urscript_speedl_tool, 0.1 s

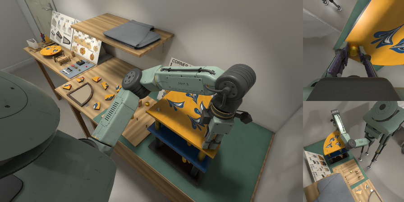R 191 485 295, 0 100 0, 11 0 99, 28. Base. Camera 1604, 0 71 70, 100 0 0

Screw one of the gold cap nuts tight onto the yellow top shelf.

speedl(in_tool([0.003, 0.004, 0.002, 0.00, 0.00, 0.13]), a=5)
rq_move(164)
set_base([0.000, 0.000, 0.00])
